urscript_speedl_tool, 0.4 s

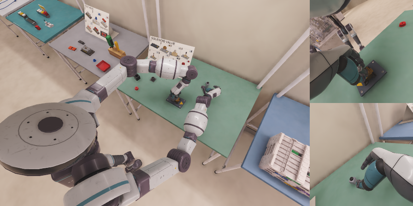R 374 1068 717, -1 58 82, 100 0 1, 28, tips 21 25 153, 22 91 155, 9 54 93. L 80 1063 645, 0 100 0, 78 0 63, 24, tips 21 -36 153, 34 -80 154, 9 -80 154. Base. Camera 1996, -8 87 48, 100 9 0

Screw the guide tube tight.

speedl(in_tool([0.000, 0.000, 0.000, 0.00, 0.00, 0.00]), a=5) # right
rq_move(196) # right
set_thumb([0.000, 0.000, 0.000]) # right
set_index([0.000, 0.000, 0.000]) # right
set_middle([0.000, 0.000, 0.000]) # right
speedl(in_tool([0.000, 0.002, 0.001, -0.02, -0.01, -1.67]), a=5) # left
rq_move(191) # left
set_thumb([0.002, 0.008, 0.000]) # left
set_index([0.000, 0.000, 0.000]) # left
set_middle([0.000, -0.003, 0.000]) # left
set_base([0.000, 0.000, 0.000])
